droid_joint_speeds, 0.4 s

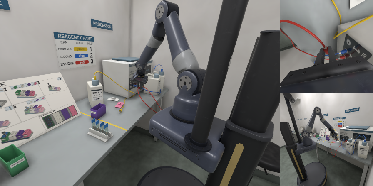R joints 10 41 99 -38 22 -90, 540 -133 128, 33 -29 -90, 89 42 19, 15. Torso joints 514. Base. Camera -163 557 447, 66 -66 -35, -69 -72 5

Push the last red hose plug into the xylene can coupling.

[0.29, -0.14, -0.17, 1.06, 0.21, -0.61, 1.00, 0.000, 0.000, 0.000, 0.000]
